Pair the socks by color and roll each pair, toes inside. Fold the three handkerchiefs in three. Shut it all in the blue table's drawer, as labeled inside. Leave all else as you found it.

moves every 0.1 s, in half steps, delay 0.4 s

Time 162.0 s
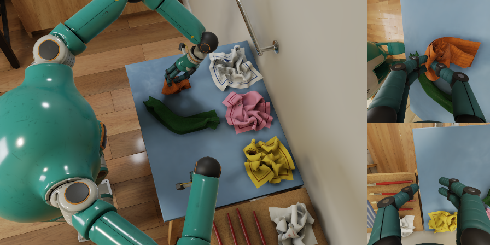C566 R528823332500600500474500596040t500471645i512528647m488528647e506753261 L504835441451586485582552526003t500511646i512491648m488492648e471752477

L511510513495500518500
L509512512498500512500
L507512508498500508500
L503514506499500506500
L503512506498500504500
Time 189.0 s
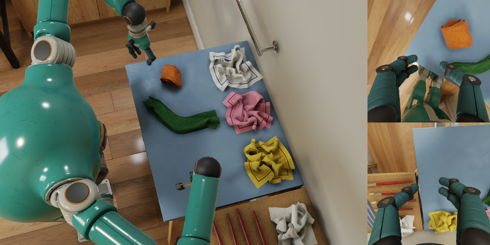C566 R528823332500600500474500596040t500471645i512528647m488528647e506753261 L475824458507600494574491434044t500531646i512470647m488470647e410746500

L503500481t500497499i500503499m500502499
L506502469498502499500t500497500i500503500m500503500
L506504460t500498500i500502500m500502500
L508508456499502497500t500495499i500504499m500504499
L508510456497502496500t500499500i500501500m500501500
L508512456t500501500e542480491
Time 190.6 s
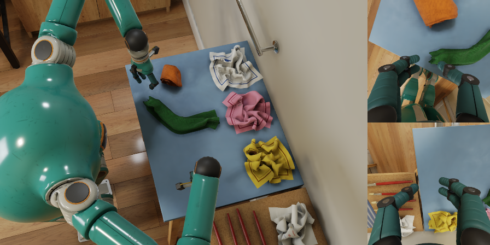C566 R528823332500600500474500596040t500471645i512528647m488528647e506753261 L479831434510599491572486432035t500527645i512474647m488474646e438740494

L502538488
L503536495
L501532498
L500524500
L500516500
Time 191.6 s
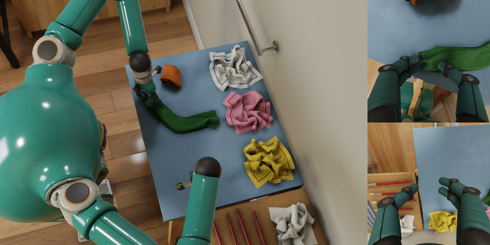C566 R528823332500600500474500596040t500471645i512528647m488528647e506753261 L481847426510599491572486432035t500527645i512474647m488474646e454746489

L505502496i500505500m500504500
L505502496t500496500i500505500m500504500
L505502496t500496500i500505500m500504500
L505502496t500496500i500505500m500504500
L505502496t500496500i500505500m500504500
L505502496t500496501i500505500m500504501
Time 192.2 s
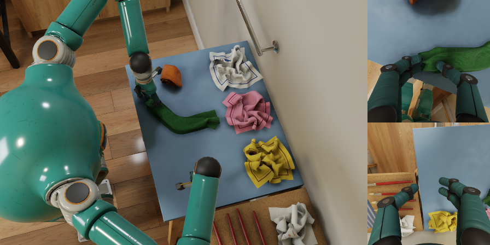C566 R528823332500600500474500596040t500471645i512528647m488528647e506753261 L482848426510599491572486432028t500524645i512478647m488478646e455747488

L505502496t500496501i500505500m500504501
L505502496t500496500i500505500m500504500
L504502497t500495500i500505500m500505500
L504502497t500495500i500505500m500505500
L505504496t500495500i500505500
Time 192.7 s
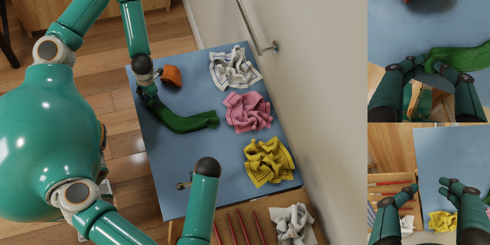C566 R528823332500600500474500596040t500471645i512528647m488528647e506753261 L483848424510599491572486432014t500517645i512486647m488485646e457747487

L505504496t500495500i500506500m500505500
Lt500495500i500506500m500505500
Lt500495500i500507499m500505500
L500504500t500500499i500507499m500506500
Lt500500499m500507499
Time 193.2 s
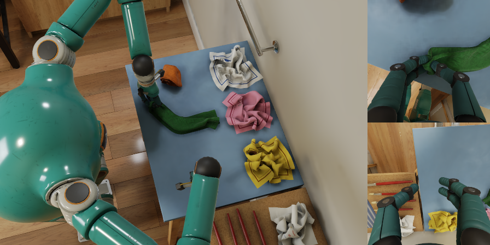C566 R528823332500600500474500596040t500471645i512528647m488528647e506753261 L485848423510599491572486432002t500511646i512492647m488490647e458747486

Lt500497499i500504498m500505499
Lt500491497i500506496m500505497
Lt500486495i500510495m500508496
Lt500484493i500513494m500511494
hold
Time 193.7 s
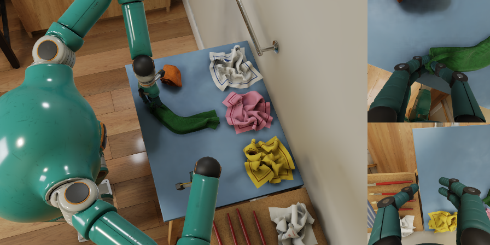C566 R528823332500600500474500596040t500471645i512528647m488528647e506753261 L485848423510599490572486432000t500511646i512496648m488494648e458747486

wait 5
L499498502503500504500
L500494500505500507500
L505486496510500510500e525476471
L507478495513500514500e530472466
R500500500 L508478493515500515500e532476463
L509480491515500518500
L508488490517502519500
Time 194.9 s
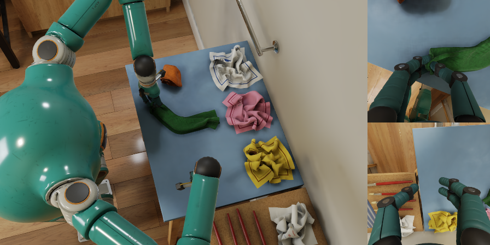C566 R528823332500600500474500596040t500471645i512528647m488528647e506753261 L485847423507600493572490432000t500509646i512496648m488495647e461745483

L511486488517500519500
L511490488519500520500
L512492486519500520500
L514494487520500522500
L515496485520500522500
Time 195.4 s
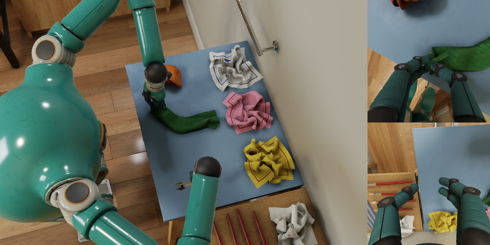C566 R528823332500600500474500596040t500471645i512528647m488528647e506753262 L487842421492599508572511431000t500509646i512496648m488495647e470740472

L516498484519500520500
L516500484519500520500
L515502485519500520500
L515506485519500520500
L515510485519500520500
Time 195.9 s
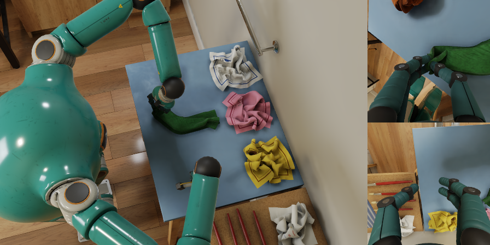C566 R528823332500600500474500596040t500471645i512528647m488528647e506753262 L490840418473593526567537436000t500509646i512496648m488495647e481743456

L516512484517500519500
L515512485514500517500
L514512487513500514500
L509510491510500510500
L506508494508500507500
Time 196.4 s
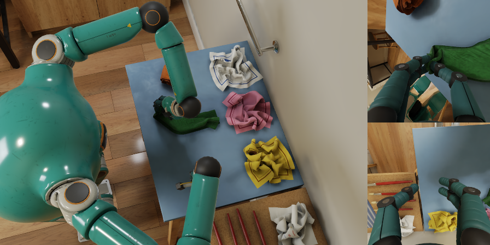C566 R528823332500600500474500596040t500471645i512528647m488528647e506753262 L494840414457580541558560445000t500509646i512496648m488495647e489751441

hold
L501502498
hold
hold
L501498498495500497500t500489495i500510495m500508496
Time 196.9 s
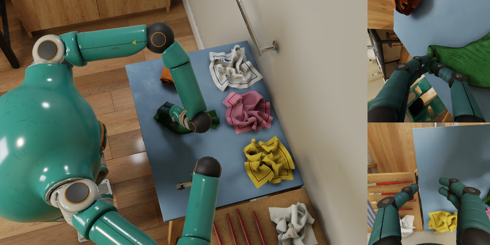C566 R528823332500600500474500596040t500471645i512528647m488528647e506753262 L497843412449571548552570451000t500509646i512496648m488495647e492758433

L503498499491500491500t500500498i500497498m500496499
L505496498485500482500t500514500i500483499m500484500
L506496497478500477500t500519500i500480499m500480500
L507496495474500472500t500517500i500481500m500483500e480458548
L506496494474500472500t500508500i500490500m500491500
L507494495474500472500i500496500
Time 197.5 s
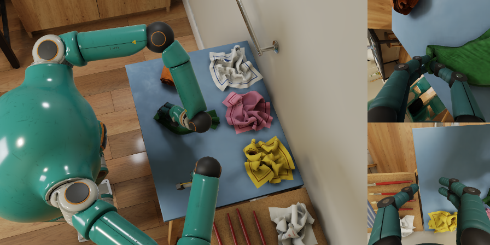C566 R528823332500600500474500596040t500471645i512528647m488528647e506753262 L497843411451574546554567449000t500509645i512495647m488494647e492756434

L507496495473500474500
L507494495474500472500
L505496496476500473500
L505496496476500473500
L504498497475500475500
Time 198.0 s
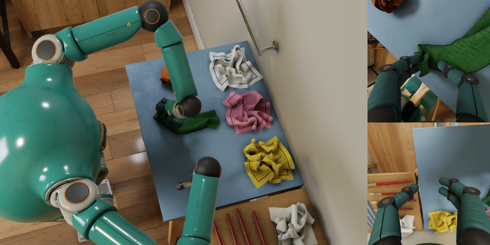C566 R528823332500600500474500596040t500471645i512528647m488528647e506753262 L499842410471592528567540437036t500527645i512474647m488474647e486747447

L503496499475500475500
L499496502478500477500e466492545
L496492503485500485500
L494488506491500491500
L492484511491500491500
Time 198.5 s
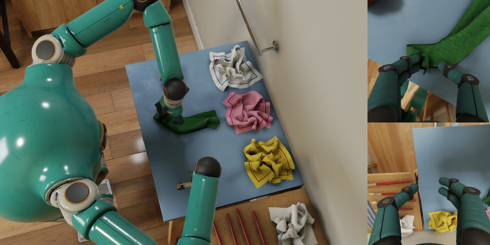C566 R528823332500600500474500596040t500471645i512528647m488528647e506753262 L501841408498600502572503431036t500527645i512474647m488474647e476742465

L486484517491500491500
L480488519493500492500
L478494520496500495500
L480498519
L481500517498500499500e479496518
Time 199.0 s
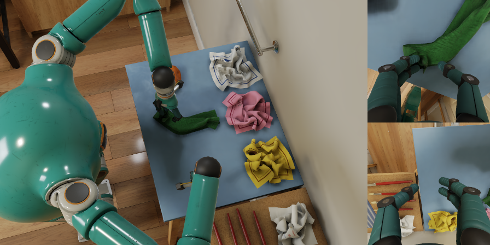C566 R528823332500600500474500596040t500471645i512528647m488528647e506753261 L500838409511599490572485432036t500527645i512474647m488474647e468740474

L485500515e483492511
L491498509498500499500e486496508
L494500506e492502507
L499498502
hold
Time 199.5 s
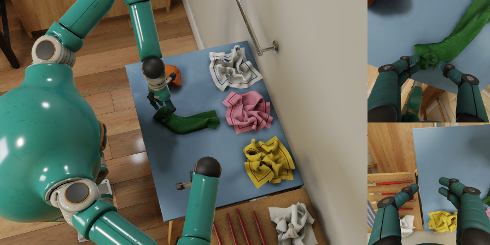C566 R528823332500600500474500596040t500471645i512528647m488528647e506753262 L495837414515598486571480432036t500527645i512474647m488474647e462739480

hold
hold
L496500503t500503500i500497500m500497500
L493500505
L488502509
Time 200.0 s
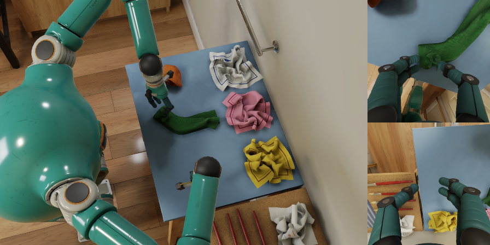C566 R528823332500600500474500596040t500471645i512528647m488528647e506753262 L494837415515598485571479433036t500527645i512474647m488474647e460739481

L484502512
L483502514
L483504514
L486506513
L488506509
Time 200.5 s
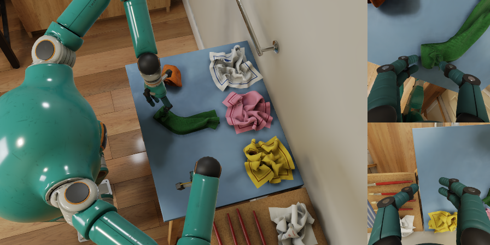C566 R528823332500600500474500596040t500471645i512528647m488528647e506753262 L491837417515598485571479433042t500530645i512471647m488471647e458740483

L489506508
L492508507
L495510504
L496512503
L497516501
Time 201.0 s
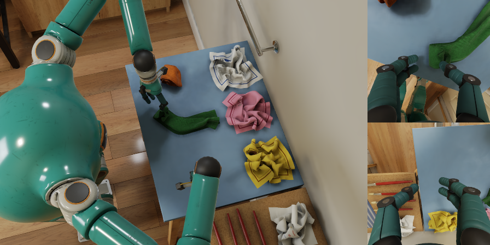C566 R528823332500600500474500596040t500471645i512528647m488528647e506753262 L488838419515598485571479433042t500530645i512471647m488471647e455741485

L499520502
L500518500
L501514498501500498500
L505508496
L509504491
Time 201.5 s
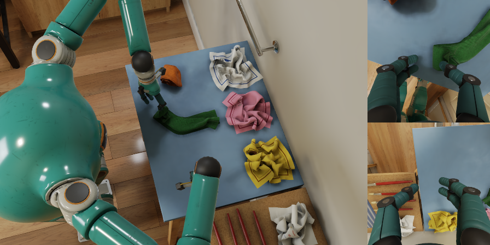C566 R528823332500600500474500596040t500471645i512528647m488528647e506753262 L487842420515598485571479433042t500530645i512471647m488471647e455743486

L514504487e519496486
L515504485
L515500485
L514500487498500499500
L513502489
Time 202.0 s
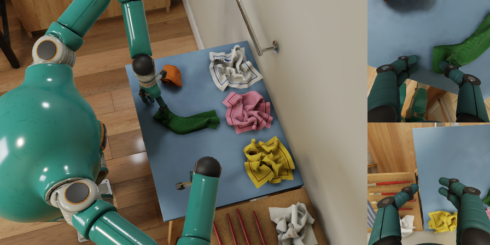C566 R528823332500600500474500596040t500471645i512528647m488528647e506753262 L488845419515598486571479432042t500530645i512471647m488471647e459745484

L511504488498500499500
L509504491502500501500
L507506495504500505500
L505506496504500505500
L502506496503500504500
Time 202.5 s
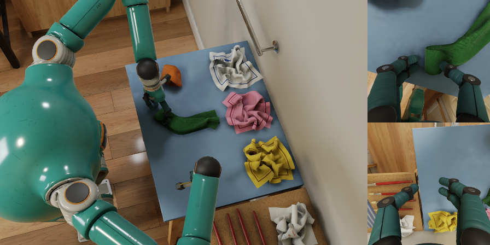C566 R528823332500600500474500596040t500471645i512528647m488528647e506753262 L492845415516598485571478433042t500530645i512471647m488471647e463745481

L501504498
hold
hold
L503500499t500496500i500504500m500505500
L505500496t500495500i500505500
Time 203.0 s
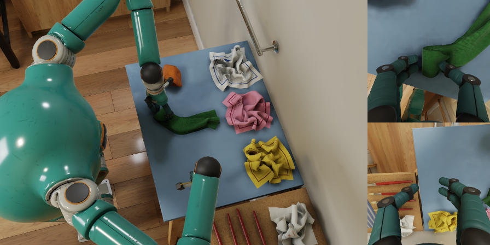C566 R528823332500600500474500596040t500471645i512528647m488528647e506753262 L493847414513598488571482432042t500530645i512471647m488471647e466746479

L505500496497500496500t500495500i500505500m500505500
L505500496496500495500t500495500i500505500m500505500
L502500496496500495500t500495500i500505500m500505500
L504500497494500494500t500495500i500505500m500505500
L504500497494500494500t500495500i500505500m500505500
L505500496493500492500t500495500i500505500m500505500
L505500496491500491500t500495500i500505500m500506500
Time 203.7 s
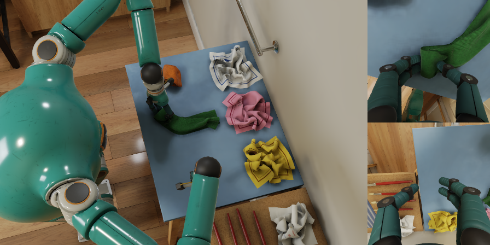C566 R528823332500600500474500596040t500471645i512528647m488528647e506753261 L494847413515598486571480432030t500524645i512476647m488477647e466746479

L504502497491500491500t500495500i500505500m500506500e489506512
L504500497496500495500t500495500i500505500m500506500
L504498497502500501500t500495500i500505500m500506500
L505498496504500505500t500495500i500505500m500506500
L505498496504500505500t500494500i500506500m500507500
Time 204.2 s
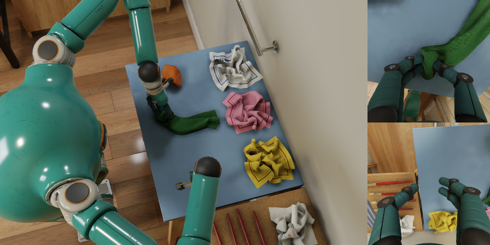C566 R528823332500600500474500596040t500471645i512528647m488528647e506753261 L495847412521596480569471434016t500517645i512484647m488484647e464748482

L502500496t500493499i500506499m500507499
L501500498t500498499i500507499m500509498
Li500508499m500507498
Lm500504498
Li500508498
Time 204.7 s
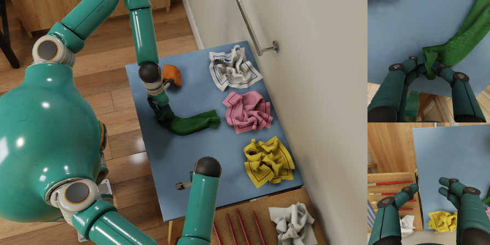C566 R528823332500600500474500596040t500471645i512528647m488528647e506753262 L496846411521596480569472434005t500512647i512489647m488490648e465747480

Lt500492497i500505497m500506497
Lt500488495i500507496m500510496
Lt500484493i500510495m500512495
Lm500512495
hold
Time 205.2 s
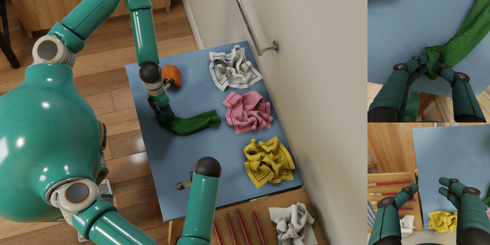C566 R528823332500600500474500596040t500471645i512528647m488528647e506753262 L496846411521596481569472434003t500514647i512493647m488493648e465747480

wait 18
L501496498504500505500
L503488499507500508500
L504480497510500510500
L505476496515500515500
L507476495517500519500
L507476495519500520500
L507480492517500519500
L507484492516498520500
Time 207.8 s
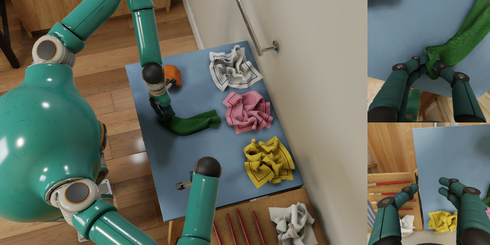C566 R528823332500600500474500596040t500471645i512528647m488528647e506753262 L497844411516598485571479433002t500513646i512493647m488494647e467744477

L508488493516492520500
L511488492514486519500
L513492493514484519500
L513494493514482519500
L513494493513482518500
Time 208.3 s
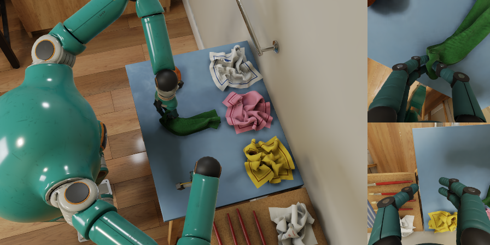C566 R528823332500600500474500596040t500471645i512528647m488528647e506753262 L498838410496600503573505432002t500512646i512493647m488493648e476739464

L513494493513484518500
L514498492514484519500
L514500492514482519500
L514500492510482519500
L515502494506480519500e518524471
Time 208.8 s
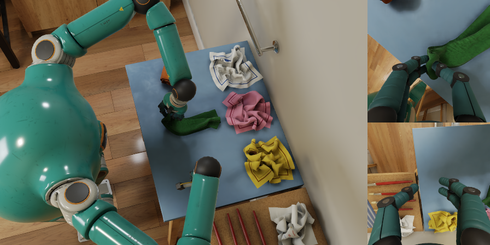C566 R528823332500600500474500596040t500471645i512528647m488528647e506753262 L501836408479597513580525445001t500512646i512493647m488493648e481741456

L516504495503478520500
L519506494504478518500
L520506493504478518500
L517508493504478518500
L515510494503478520500
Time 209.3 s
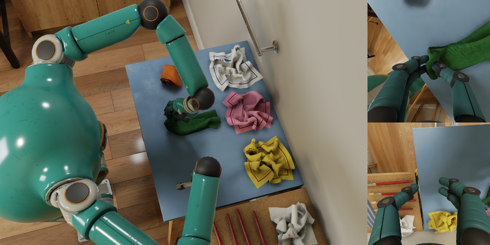C566 R528823332500600500474500596040t500471645i512528647m488528647e506753262 L505835406457589517581546464001t500512646i512493647m488493648e488748445

L513512498503478520500
L507512499504480518500
L504514500506482515500
L503516499505486512500
L500520500506492510500
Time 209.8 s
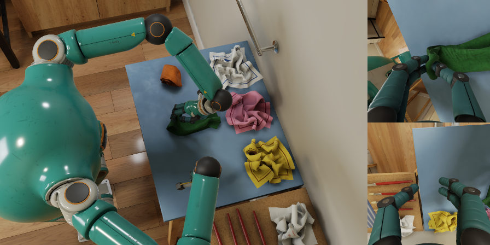C566 R528823332500600500474500596040t500471645i512528647m488528647e506753262 L509837404439579508577561482001t500511646i512493647m488493648e491760439

L497516501505496507500
L498512499503496504500
hold
hold
hold
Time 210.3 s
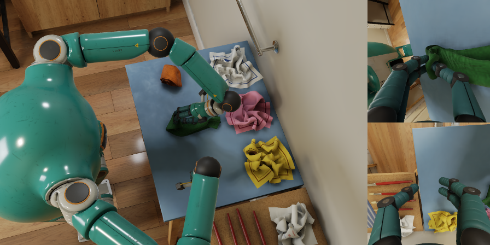C566 R528823332500600500474500596040t500471645i512528647m488528647e506753262 L510841404429571504570571495001t500511646i512493647m488493648e493768434

L502500501501500494500t500490496i500508496m500509496
L502498501500500484500t500500498i500498498m500499498
L503496499499500472500t500510500i500487499m500487499
L504496500499500465500t500514500i500484499m500484499
L504498500498500462500t500513500i500484500m500484499
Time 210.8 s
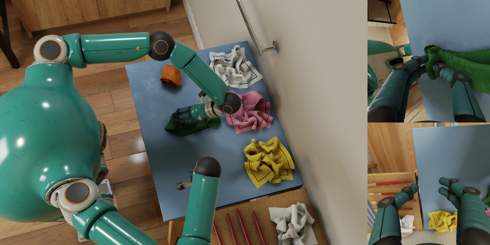C566 R528823332500600500474500596040t500471645i512528647m488528647e506753262 L510842404429570503570571497001t500511646i512493647m488493648e493768435

L505498498498500462500t500506500i500492500m500491500e479436534
L507498499498500462500m500497500
L507498499500500463500
L507500499500500463500
L506502501499500465500
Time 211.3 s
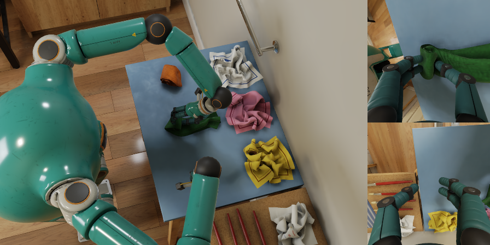C566 R528823332500600500474500596040t500471645i512528647m488528647e506753261 L511842404452588502587548496030t500525645i512477646m488477646e489753445

L506502501498500467500
L507502499499500465500
L505502498499500465500
L501502498499500465500
L498502499499500468500e487466495
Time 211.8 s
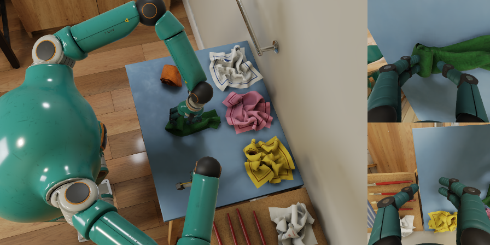C566 R528823332500600500474500596040t500471645i512528647m488528647e506753261 L513842404481598501598519496032t500525645i512476646m488476646e484743449

L497502501498500470500e491484504
L497504501498500470500e493498517
L496504500499500472500e497512521
L498500499498500483500
Lm500500501
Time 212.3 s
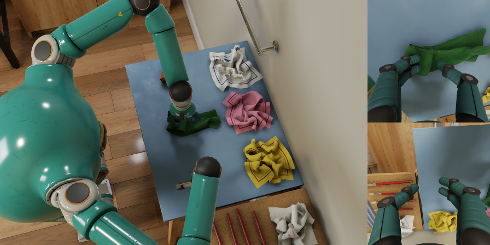C566 R528823332500600500474500596040t500471645i512528647m488528647e506753262 L515843404515599500599485495032t500525645i512476646m488476646e480733450

Li500500501
hold
L500502500501500498500t500496500i500503500m500504500
L497502501501500489500t500495500i500505500m500506500
L493502501501500482500t500495500i500505500
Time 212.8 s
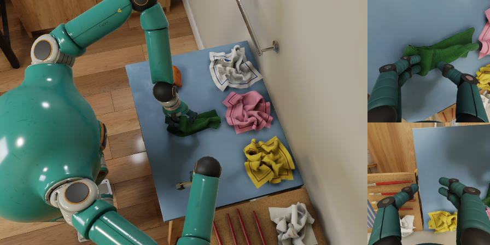C566 R528823332500600500474500596040t500471645i512528647m488528647e506753262 L514843403531595498595469496032t500525645i512476646m488476647e479734453

L491500500499500477500t500495500i500505500m500505500
L491500500497498476500t500495500i500505500m500505500
L490502501499498477500t500495500i500505500m500505500e505524512
L490502501499500477500t500495500i500504500m500505500
L489502499499500477500t500495500i500504500m500504500
